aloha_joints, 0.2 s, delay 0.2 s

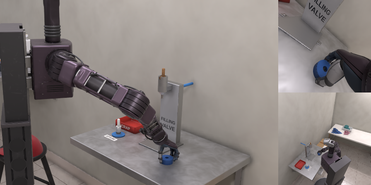R joints 70 46 -114 94 -155 31 -107, 504 -164 15, 0 0 -100, 94 34 0, 48, tips 12 9 104, 17 70 105, 3 70 105, -11 63 102, -23 65 92. Torso joints 635. Base. Camera -78 -1536 775, 30 91 -29, 95 -30 3
[1.228, 0.804, -1.996, 1.642, -2.709, 0.546, -1.875, 0.60, 0.012, 0.009, 0.104, 0.017, 0.070, 0.105, 0.003, 0.070, 0.105, -0.011, 0.063, 0.102, -0.023, 0.065, 0.092, 0.635, 0.000, 0.000, 0.000]

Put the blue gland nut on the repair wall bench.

[1.240, 0.805, -2.004, 1.644, -2.696, 0.537, -1.887, 0.69, 0.012, 0.004, 0.104, 0.017, 0.074, 0.105, 0.003, 0.074, 0.105, -0.011, 0.068, 0.102, -0.023, 0.070, 0.092, 0.635, 0.000, 0.000, 0.000]
